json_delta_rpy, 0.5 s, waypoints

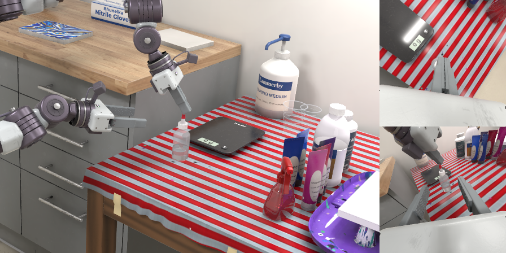R 476 300 887, 46 87 -17, 89 -46 0, 66. L 545 429 882, 51 23 -83, 42 -91 0, 0. Camera 1394 -843 1507, -51 77 -40, 81 58 9

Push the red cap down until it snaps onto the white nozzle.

{"right": {"position": {"x": 0.8, "y": 0.8, "z": -0.9}, "rotation": {"roll": -0.1, "pitch": 0.1, "yaw": 0.0}}, "left": {"position": {"x": -2.4, "y": 0.5, "z": -22.2}, "rotation": {"roll": -0.3, "pitch": 1.6, "yaw": 0.0}}}
